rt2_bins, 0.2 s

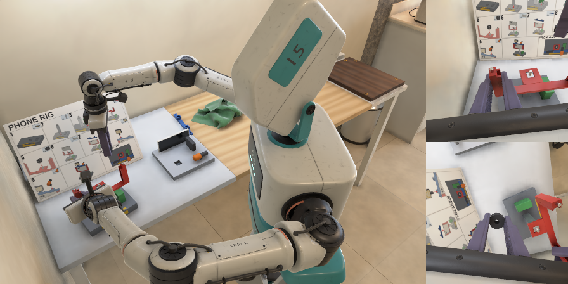R 609 -248 193, 0 0 -100, -13 99 -1, 29. L 670 -60 162, 54 -64 -55, -76 -65 1, 19. Base. Camera 293 639 954, -4 -77 -64, -100 5 0

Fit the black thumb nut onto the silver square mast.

0 131 151 131 128 128 128 254 128 128 128 128 128 128 255 128 128 128
